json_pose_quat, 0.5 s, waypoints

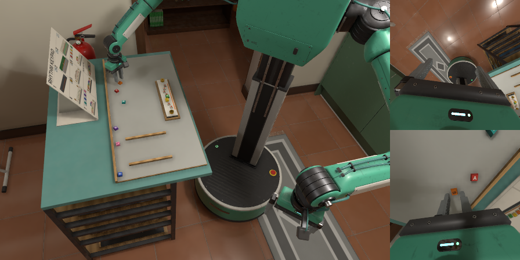R 197 -744 48, 0 0 -100, 100 -9 0, 25. L 629 246 303, 0 0 -100, 0 -100 0, 110. Base. Camera 1039 115 1063, -57 -26 -78, -48 87 6
{"right": {"position": [0.197, -0.744, 0.048], "rotation": [0.002, 0.740, 0.673, 0.001], "gripper": 0.025}, "left": {"position": [0.629, 0.246, 0.303], "rotation": [0.002, -1.000, 0.001, 0.001], "gripper": 0.110}, "base": [0.000, 0.000, 0.000]}

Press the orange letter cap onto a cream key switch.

{"right": {"position": [0.196, -0.743, 0.037], "rotation": [0.002, 0.740, 0.672, 0.000]}, "base": [0.000, 0.000, -0.001]}
